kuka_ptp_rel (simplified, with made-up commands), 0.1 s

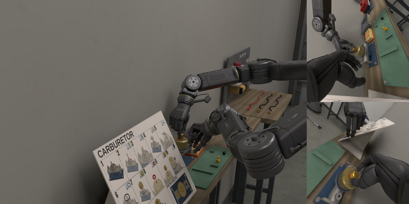R joints 80 16 -93 57 116 -56 -58, 596 -1 117, 0 0 -100, 5 100 0, 9, tips 13 23 104, 13 54 106, 6 37 62, -8 34 56, -18 33 50. L joints 46 54 -66 124 31 -51 10, 497 129 128, 44 13 -89, -52 84 -14, 26, tips 12 -20 104, 20 -59 105, 5 -59 105, -8 -34 55, -18 -33 50. Torso joints 856. Base. Camera 95 1419 661, 39 -88 -27, -91 -42 5

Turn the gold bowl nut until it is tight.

R: PTP_REL {A1 1.80, A2 1.72, A3 -3.43, A4 5.07, A5 -4.85, A6 5.89, A7 12.85}
R: GRIP(6.4)
R: SET_index({index_x 0.6, index_y -2.9, index_z 0.1})
L: GRIP(25.8)
